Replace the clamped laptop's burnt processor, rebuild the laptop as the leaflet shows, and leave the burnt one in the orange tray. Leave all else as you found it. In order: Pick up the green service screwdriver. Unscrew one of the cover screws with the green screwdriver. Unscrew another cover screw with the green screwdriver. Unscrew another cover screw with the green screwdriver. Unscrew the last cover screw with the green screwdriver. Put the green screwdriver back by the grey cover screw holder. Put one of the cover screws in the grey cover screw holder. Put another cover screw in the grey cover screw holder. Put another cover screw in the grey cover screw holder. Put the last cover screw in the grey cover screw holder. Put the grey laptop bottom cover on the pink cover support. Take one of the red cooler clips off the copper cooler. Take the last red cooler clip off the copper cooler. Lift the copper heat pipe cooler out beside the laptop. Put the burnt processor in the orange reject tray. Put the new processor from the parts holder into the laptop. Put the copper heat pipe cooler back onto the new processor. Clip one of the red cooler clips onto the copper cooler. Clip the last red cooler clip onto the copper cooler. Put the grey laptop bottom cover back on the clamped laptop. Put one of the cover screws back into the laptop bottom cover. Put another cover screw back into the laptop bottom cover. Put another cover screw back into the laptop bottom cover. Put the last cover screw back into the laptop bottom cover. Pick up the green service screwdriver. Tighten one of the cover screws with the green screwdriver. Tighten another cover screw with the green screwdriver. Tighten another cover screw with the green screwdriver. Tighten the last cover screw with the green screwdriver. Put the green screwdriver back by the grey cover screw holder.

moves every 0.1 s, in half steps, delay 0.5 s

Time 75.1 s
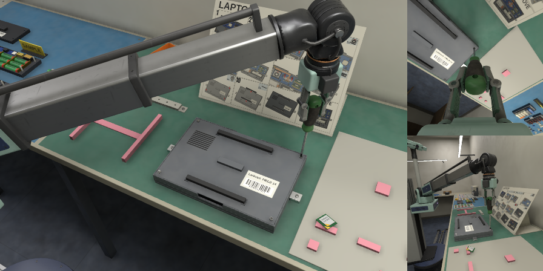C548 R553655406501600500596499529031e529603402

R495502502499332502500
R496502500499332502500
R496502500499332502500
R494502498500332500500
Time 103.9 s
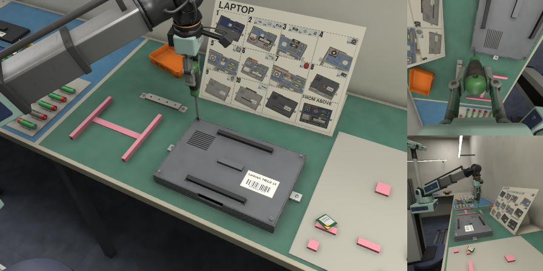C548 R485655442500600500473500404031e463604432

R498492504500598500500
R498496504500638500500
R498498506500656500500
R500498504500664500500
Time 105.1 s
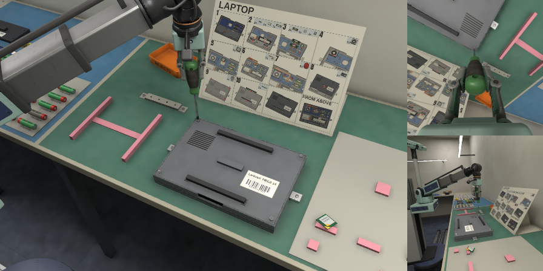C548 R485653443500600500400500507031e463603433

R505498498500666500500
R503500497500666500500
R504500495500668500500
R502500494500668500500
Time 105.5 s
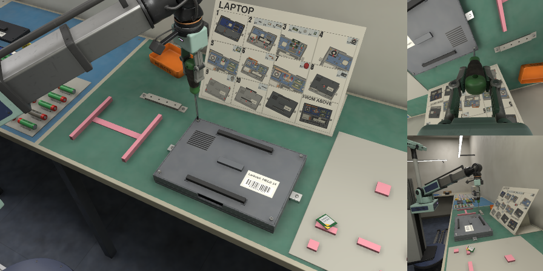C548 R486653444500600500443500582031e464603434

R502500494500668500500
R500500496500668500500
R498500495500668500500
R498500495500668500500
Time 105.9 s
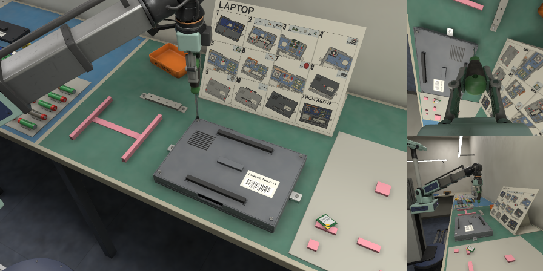C548 R487653443500600500518500598031e465603434

R498500495500660500500
R497506497500618500500
R499510497500562500500
R500510500500480500500
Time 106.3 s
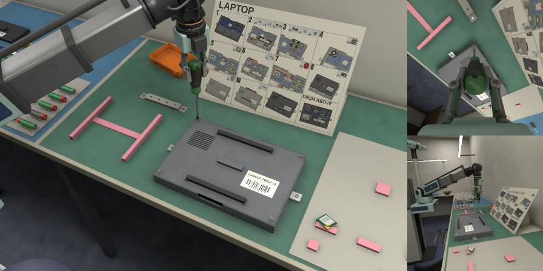C548 R487653443500600500593500538031e465603433

R503506503500412500500
R502504505500366500500
R502502505500346500500
R502502505500338500500
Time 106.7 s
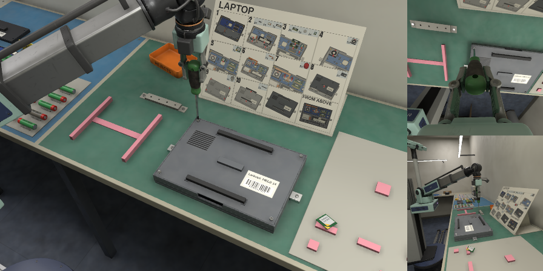C548 R487654442500600500592500462031e465603432

R500502504502334501500
R500502506502332501500
R498502506500332500500
R496502505500332500500
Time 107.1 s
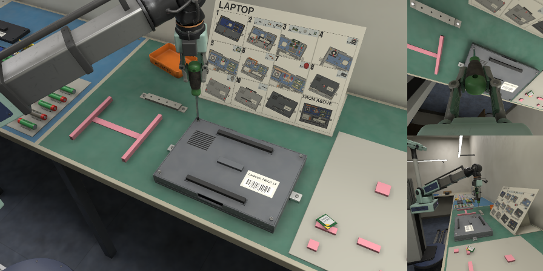C548 R487655442500600500600500492031e465604433

R496502505500332500500
R497502503500332500500
R495502502500332500500
R495502502500332500500
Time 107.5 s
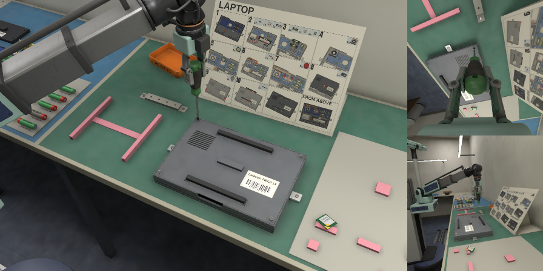C548 R487655443500600500562500579031e465604433

R496502500500332500500
R496502498500332500500
R496502498500332500500
R497502497500332500500
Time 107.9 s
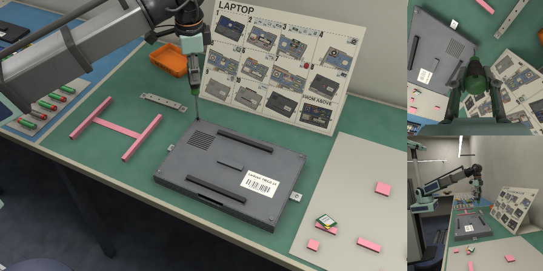C548 R486654443500600500477500597031e464604434

R497502497500332500500
R498502495500332500500
R500502496500332500500
R500502496500332500500
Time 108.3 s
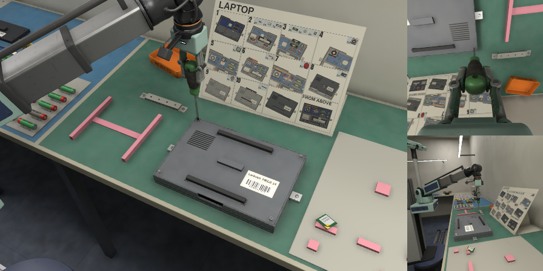C548 R486654443500600500415500553031e464604434

R502500496500340500500
R502494496500382500500
R501490498500438500500
R500488500500520500500
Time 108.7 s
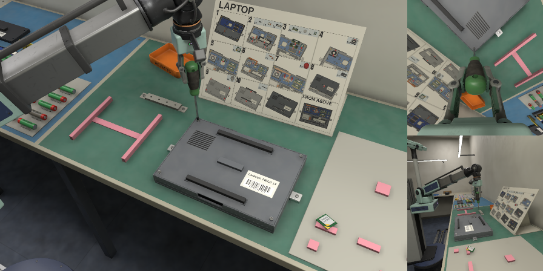C548 R485654443500600500410500457031e463604433

R499492502500588500500
R498496504500634500500
R498498506500656500500
R500498506500662500500
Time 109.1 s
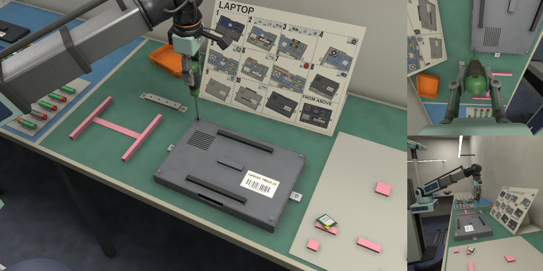C548 R485654442500600500466500406031e463604433

R500500506500666500500
R502500505500666500500
R503500503500668500500
R505500504500668500500
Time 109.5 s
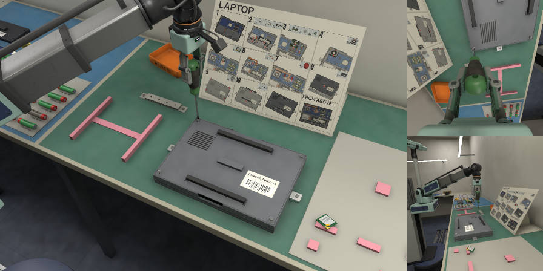C548 R485653442500600500439500421031e463603433

R506500502500668500500
R506500502500668500500
R504498500500668500500
R505498498500668500500
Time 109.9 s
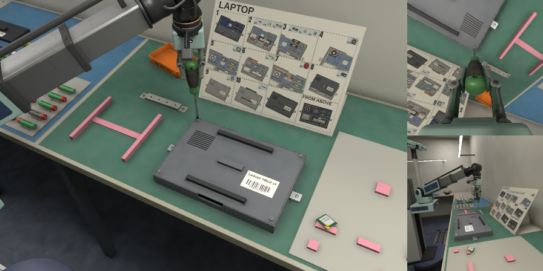C548 R485653443500600500400500496031e463603433

R505498498500668500500
R503500497500668500500
R503500497500668500500
R502500494500668500500
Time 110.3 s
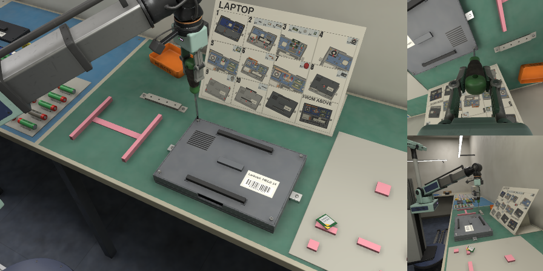C548 R486653444500600500443500582031e464603434

R502500494500668500500
R500500494500668500500
R498500495500666500500
R498500495500666500500
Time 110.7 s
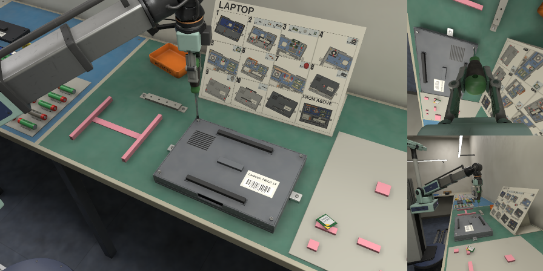C548 R487653443500600500529500596031e465603434

R498498495500660500500
R497498497500618500500
R498498499500570500500
R498500499
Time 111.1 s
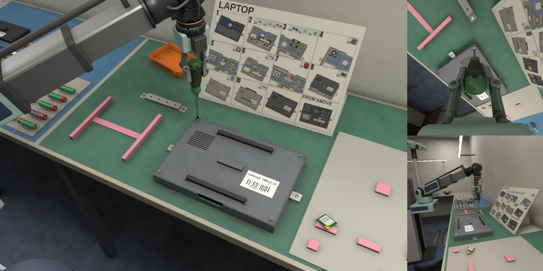C548 R487653443500600500588500547031e465603433

R500500500
hold
hold
R500506500
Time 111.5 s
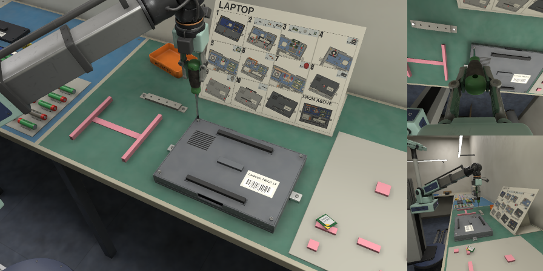C548 R487653442500600500592500462031e465603432

R500514500500492500500
R502514501500452500500
R503508503500404500500
R503504503500364500500
R502502505500344500500
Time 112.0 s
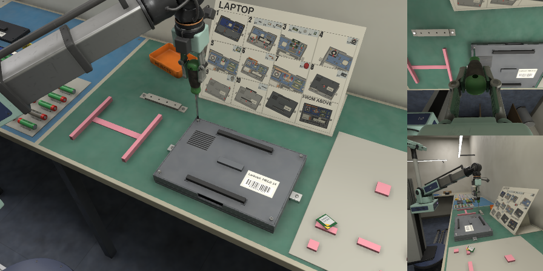C548 R487653442500600500589500455031e465603432

R502502505500336500500
R500502506500332500500
R500502506500332500500
R498502506500332500500
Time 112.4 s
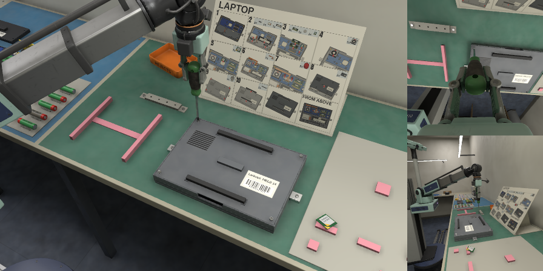C548 R487654442500600500596500472031e465604432

R498502506502332501500
R496502505502330501500
R495502502500330500500
R495502502500330500500
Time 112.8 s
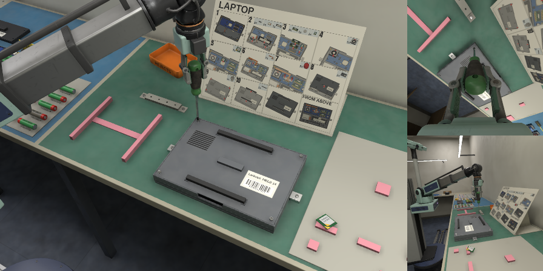C548 R487654443500600500585500553031e465604433

R495502502500332500500
R496502500500332500500
R494502498500332500500
R494502498500332500500
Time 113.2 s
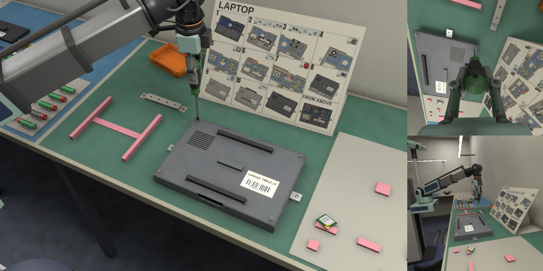C548 R487654443500600500512500599031e465604434

R497502497500332500500
R497502497500332500500
R500502496500332500500
R500502496500332500500
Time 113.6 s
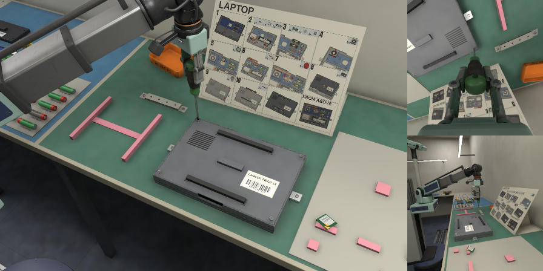C548 R486654443500600500429500571031e464604434

R500502496500332500500
R502502496500340500500
R502496496500380500500
R501490498500438500500
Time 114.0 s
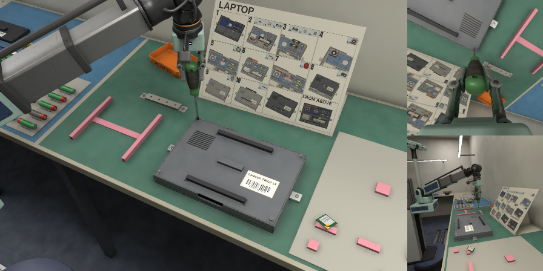C548 R485654443500600500401500489031e463604433

R500490500500518500500
R498490504500588500500
R498496504500634500500
R498498506500656500500
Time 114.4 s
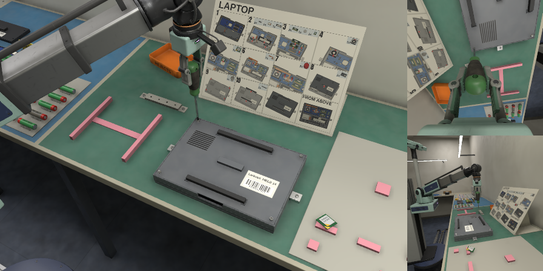C548 R485654442500600500445500416031e463604433

R500500506500662500500
R500500504500666500500
R502500505500666500500
R503498503500668500500
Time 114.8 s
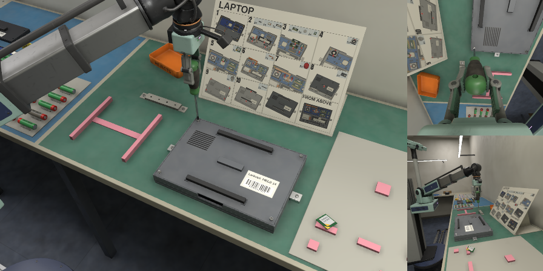C548 R485653442500600500455500411031e463603432

R505498504500668500500
R505500504500668500500
R506500502500668500500
R504500500500668500500
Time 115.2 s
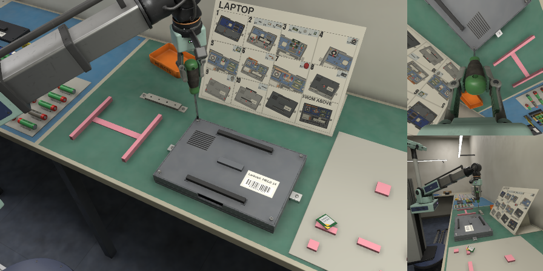C548 R485653443500600500403500474031e463603433

R505500498500668500500
R505500498500666500500
R503500497500666500500
R503498497500668500500
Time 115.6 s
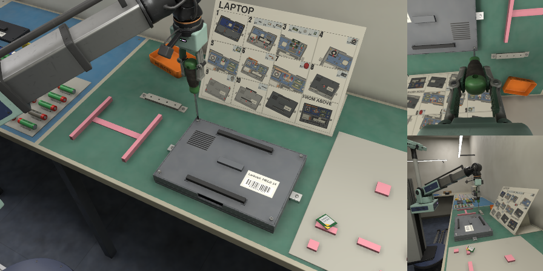C548 R486653443500600500413500550031e464603434

R502498494500668500500
R502498494500668500500
R500500494500668500500
R498500495501668498500
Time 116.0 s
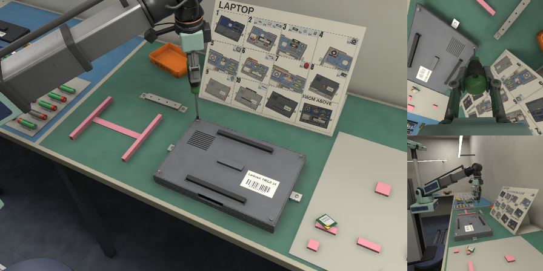C548 R487653443500600500496500600031e464603434

R498500495501668498500
R498500495501660498500
R497506497500618500500
R499512497500562500500
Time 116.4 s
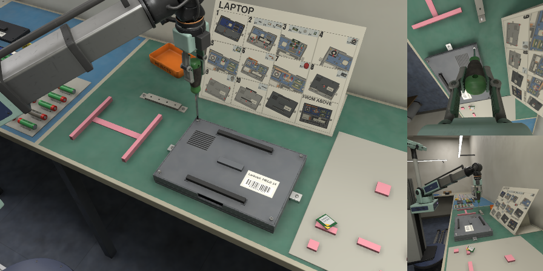C548 R487653443500600500575500566031e465603433

R500512500500480500500
R503506503500412500500
R503502503500366500500
R504502506500346500500
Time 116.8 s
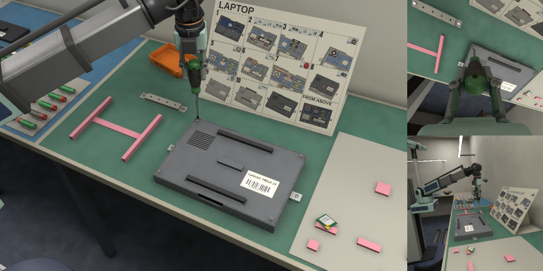C548 R487653442500600500599500483031e464603432

R502502505500338500500
R500502506500334500500
R500502506500332500500
R498502506500332500500
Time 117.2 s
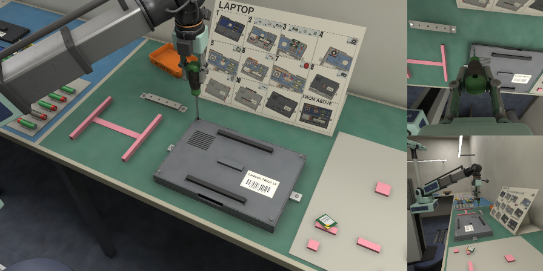C548 R487654442500600500596500473031e464604432

R498502506500332500500
R496502505500332500500
R495502502500332500500
R495502502500332500500
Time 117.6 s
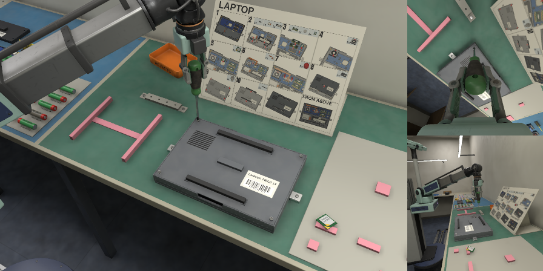C548 R487654443500600500590500544031e465604433

R496502500500332500500
R496502500500332500500
R496502498500332500500
R494502498500332500500
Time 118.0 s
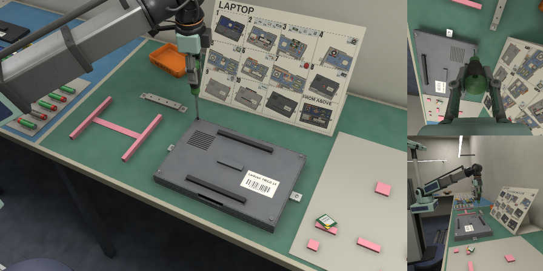C548 R487654443500600500522500598031e464604434

R497502497500332500500
R497502497500332500500
R498502495500332500500
R500502496500332500500
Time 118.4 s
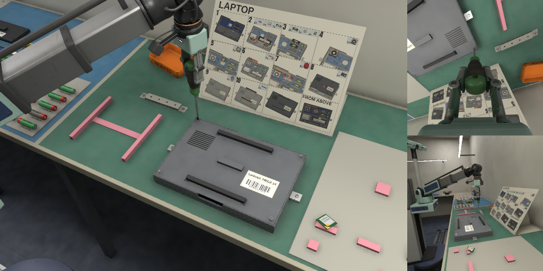C548 R486654443500600500429500571031e464604434

R500502496500332500500
R502502496500340500500
R502502496500382500500
R501502498500430500500
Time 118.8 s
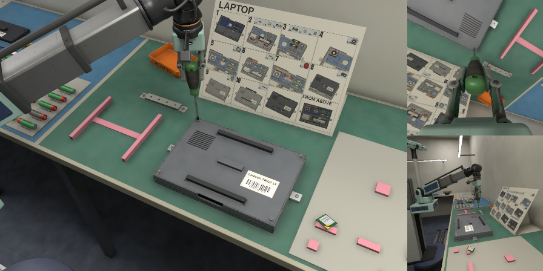C548 R485654443500600500401500489031e463604433

hold
hold
hold
hold
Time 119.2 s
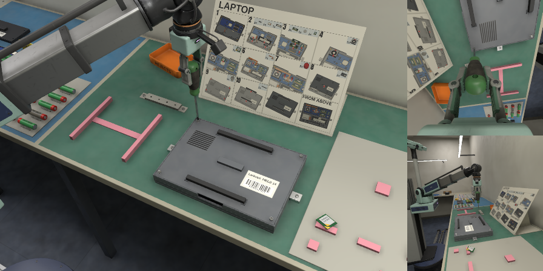C548 R485654442500600500446500416031e463604433

R492478510500502496500
R482460523498502490500
R460466555495502481500
R437490582492502473500
